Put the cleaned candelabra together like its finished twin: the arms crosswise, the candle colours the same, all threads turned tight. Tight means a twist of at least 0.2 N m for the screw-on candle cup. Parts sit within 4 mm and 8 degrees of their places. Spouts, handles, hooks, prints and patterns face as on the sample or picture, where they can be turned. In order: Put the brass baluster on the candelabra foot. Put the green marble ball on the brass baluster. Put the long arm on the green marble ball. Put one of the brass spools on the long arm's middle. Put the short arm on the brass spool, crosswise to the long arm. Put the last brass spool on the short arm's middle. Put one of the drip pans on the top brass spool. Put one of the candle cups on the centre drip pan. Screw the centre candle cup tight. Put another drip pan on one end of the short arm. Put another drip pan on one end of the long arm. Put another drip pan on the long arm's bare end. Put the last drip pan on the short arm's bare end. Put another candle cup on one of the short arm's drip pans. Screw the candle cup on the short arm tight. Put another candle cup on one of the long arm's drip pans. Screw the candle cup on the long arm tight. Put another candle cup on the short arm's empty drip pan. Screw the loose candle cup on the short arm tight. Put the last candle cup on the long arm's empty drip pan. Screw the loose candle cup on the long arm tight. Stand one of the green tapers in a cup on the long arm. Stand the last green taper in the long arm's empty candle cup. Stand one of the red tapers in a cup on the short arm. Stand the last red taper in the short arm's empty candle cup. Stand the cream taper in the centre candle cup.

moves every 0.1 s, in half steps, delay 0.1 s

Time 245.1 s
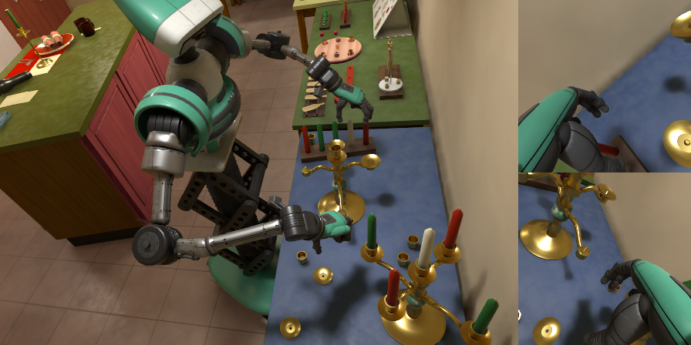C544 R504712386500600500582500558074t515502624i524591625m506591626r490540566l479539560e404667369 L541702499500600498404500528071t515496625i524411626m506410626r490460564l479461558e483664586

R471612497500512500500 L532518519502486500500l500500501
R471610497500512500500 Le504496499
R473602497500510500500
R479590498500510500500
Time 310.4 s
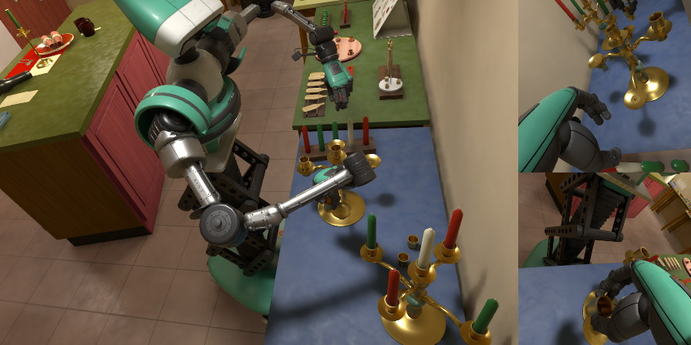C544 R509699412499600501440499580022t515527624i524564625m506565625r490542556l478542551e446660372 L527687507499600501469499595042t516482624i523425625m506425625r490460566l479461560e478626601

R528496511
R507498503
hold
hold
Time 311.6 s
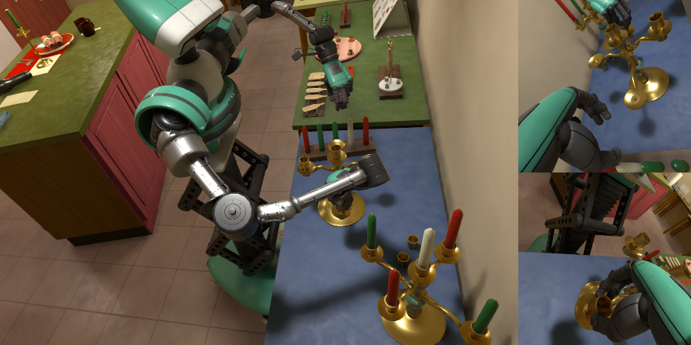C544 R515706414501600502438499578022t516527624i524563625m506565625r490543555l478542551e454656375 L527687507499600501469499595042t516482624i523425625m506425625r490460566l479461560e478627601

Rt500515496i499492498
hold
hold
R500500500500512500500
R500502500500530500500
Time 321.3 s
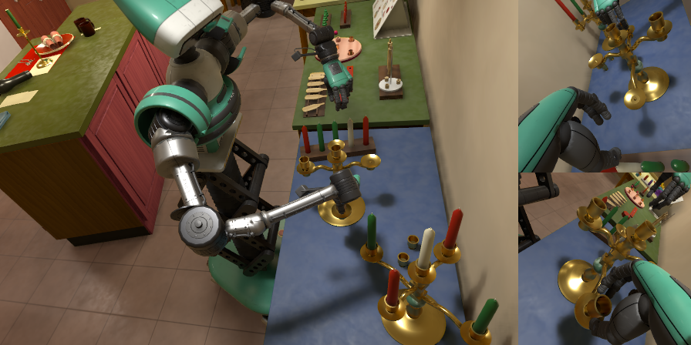C544 R516706414501600502497498600036t515521624i524572625m506573626r490540566l479539559e437653366 L527687507499600501469499595042t516482624i523425625m506425625r490460566l479461560e478626601

R500500500498418500500
R500498500498462500500
R498500498
hold
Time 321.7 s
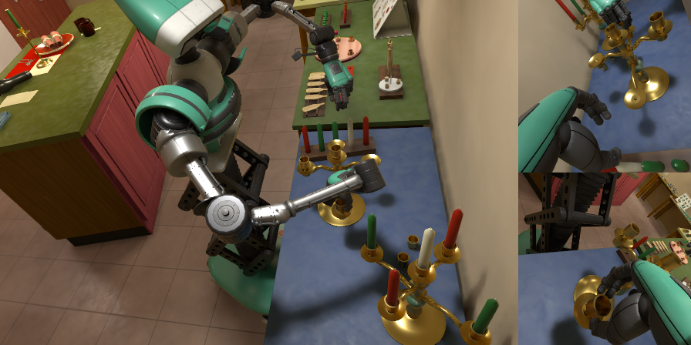C544 R516706414501600502452498588036t515521624i524572625m506573626r490540566l479539560e451654372 L527687507499600501469499595042t516482624i523425625m506425625r490460566l479461560e478627601

hold
hold
R500500500500504500500t500502500i500499500m500498500
R500500500500508500500t500507500i500493500m500492500
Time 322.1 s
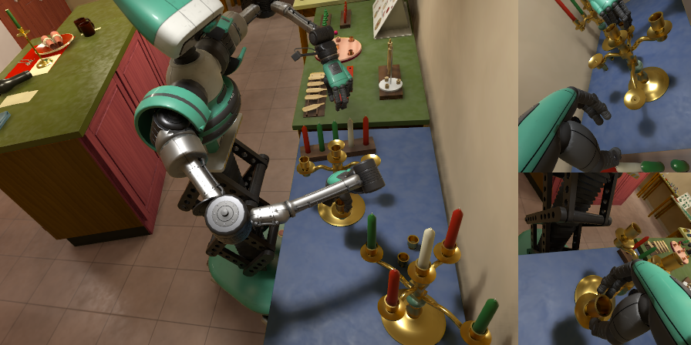C544 R516706414501600502452499588036t515521624i524572625m506573626r490540566l479539560e451654372 L527687507499600501469499595042t516482624i523425625m506425625r490460566l479461560e478627601

R500500500500514500500t500512500i500488500m500487500
R498502500500526500500t500502500i500499500m500498499
R498502500500560502500t500506498i499500499m500499498r500500499l500500499
R500502498500594502500t501512496i499498498m500497497r500500497l501500497e423482459
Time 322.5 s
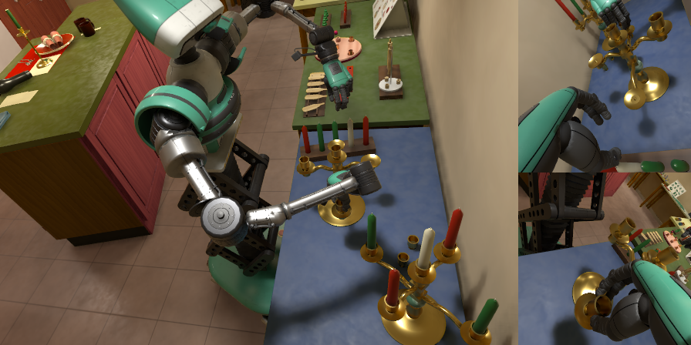C544 R516706414501600502465499594026t515525625i524566626m506567626r490540566l479539560e448654371 L527687507499600501469499595042t516482624i523425625m506425625r490460566l479461560e478627601

R498500498502614502500t502514496i499495498m500495498
R498498500502616502500m499494498r500500497l501501497
R498498502502610502500i499494499m499493498r500500497l501500497
R498498502502602500500r500500497l500500498
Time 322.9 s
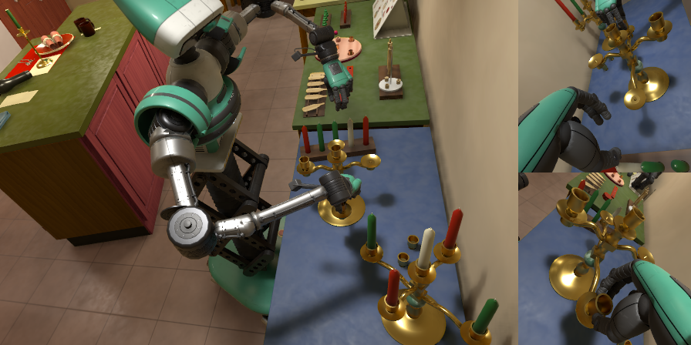C544 R516706414500600501539499592023t514528624i524567625m506567625r490540563l479540556e432650363 L527687507499600501469499595042t516482624i523425625m506425625r490460566l479461560e478626601

R498500502502594500500r500500497l500500498
R498500502502590500500
R498500502500588500500r500501497l500501498
R498500500500592500500
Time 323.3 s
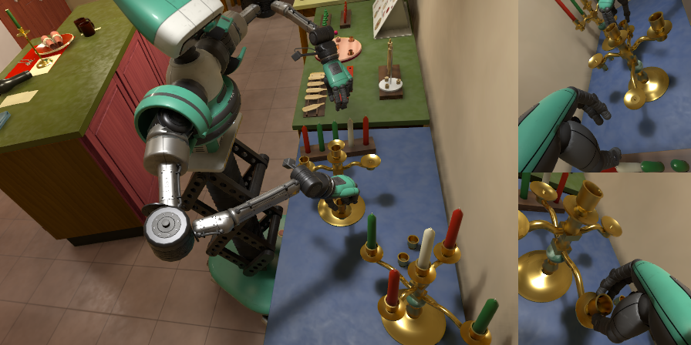C544 R515706414501600502587499550023t515528624i523566625m506566625r490540560l479540554e422644360 L527687507499600501469499595042t516482624i523425625m506425625r490460566l479461560e478626601

R500500500500596502500
R500500500502602500500i499494498r499501498l500501498
R500500500500610500500
R502500498500616500500
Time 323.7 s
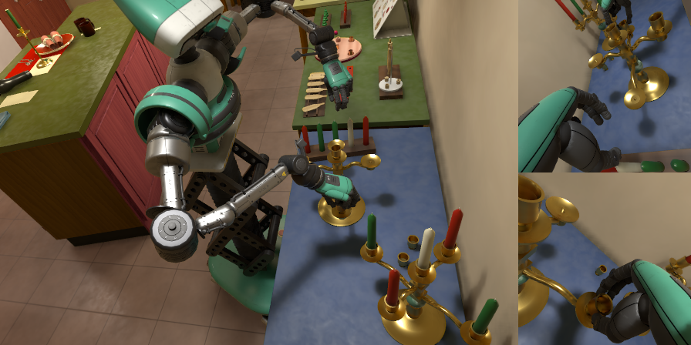C544 R515706414501600502599499486023t515528624i523567625m506566625r490541557l478541552e423648361 L527687507499600501469499595042t516482624i523425625m506425625r490460566l479461560e478626601

R502500498500620502500m500494498r500502499
R500500498500600502500
R500498498498556500500
R500498498498520500500
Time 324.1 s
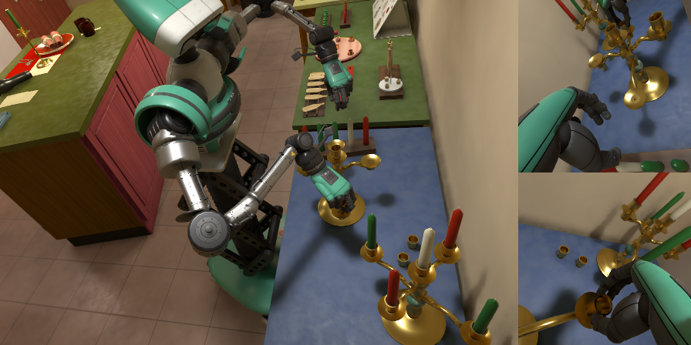C544 R515706414502600502565501424023t516527624i523566625m506566625r490543556l478541551e437662369 L527687507499600501469499595042t516482624i523425625m506425625r490460566l479461560e478626601

hold
hold
R500498498498496500500t500510498i500495499m500497499
R502498498498490500500t500504500i500498500m500499500
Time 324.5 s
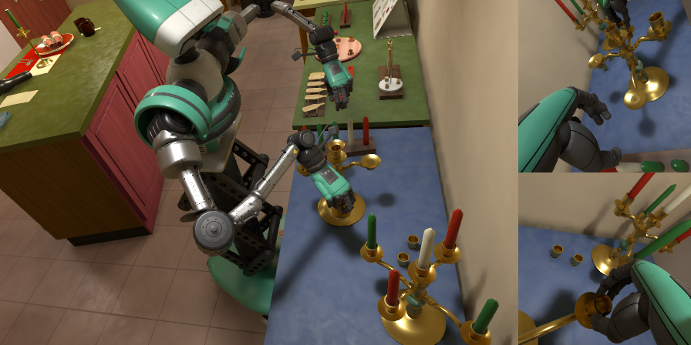C544 R515706414502600501563500422023t516527624i523566625m506565625r490543556l478541551e439664371 L527687507499600501469499595042t516482624i523425625m506425625r490460566l479461560e478626601

R502498498500484500500t500499500i500501500m500501500
R500498498500474500500
R500500500500442500500t500499499i500503500m500502500
R500500500500412500500t500499500i500503500m500503500e436436453
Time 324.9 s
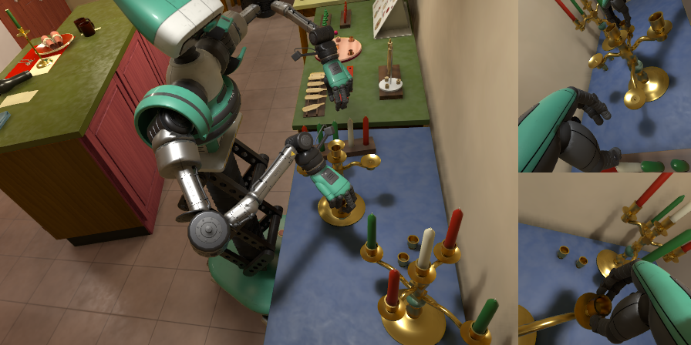C544 R516706414501600501573500432027t516525624i524567625m506567625r490543556l478541551e437662369 L527687507499600501469499595042t516482624i523425625m506425625r490460566l479461560e478626601

R498498500500394498500t499498500m500503500
R498498500500392498500i500501500
R498498502500394498500i500501500m500502500r500498502l500499501
R500498502500400498500t500499500i500501500m500502500r500499504l500499503
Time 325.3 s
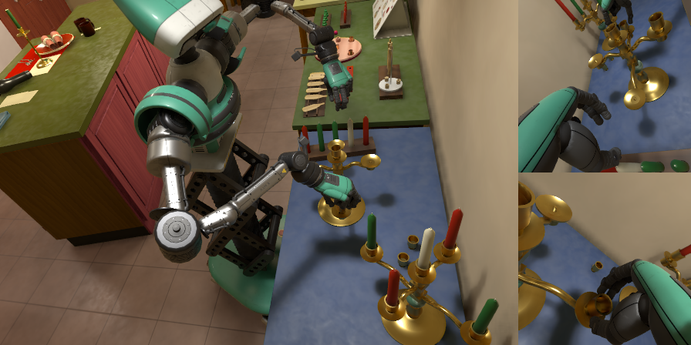C544 R515706414500600501600500496032t516523624i524570625m506570625r490543556l478541551e424650362 L527687507499600501469499595042t516482624i523425625m506425625r490460566l479461560e478626601

R500498502502406498500i500502500r500498507l501498506e490468492
R502498500502410498500t500499500m500502500
R502496498502410498500r500500504
R502498500502406498500r500500502l500500502
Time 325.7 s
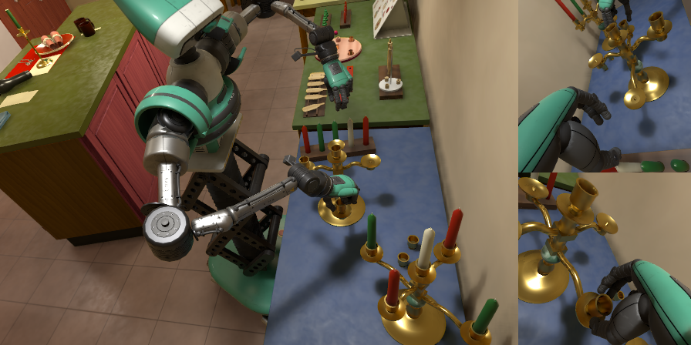C544 R516706414501600501583499556034t515522624i524572625m506572625r490541563l479539557e422644360 L527687507499600501469499595042t516482624i523425625m506425625r490460566l479461560e478627601

R502498502502402498500r500500502l500500502
R500498502500396498500
R500498502500392498500r500500502l500500502
R500500500500390498500r500499501
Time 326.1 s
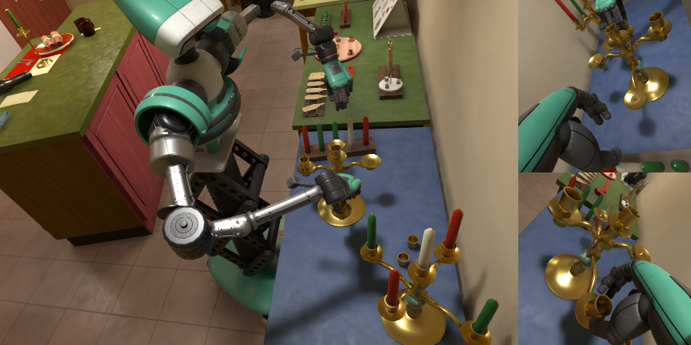C544 R516706414501600502528498596035t515522624i524572625m506573625r490541565l479539559e430649362 L527687507499600501469499595042t516482624i523425625m506425625r490460566l479461560e478627601

R500500500498390498500r500499501e593520544
R500500500498390498500e594504546
R500500500498396498500
R500500500498432500500
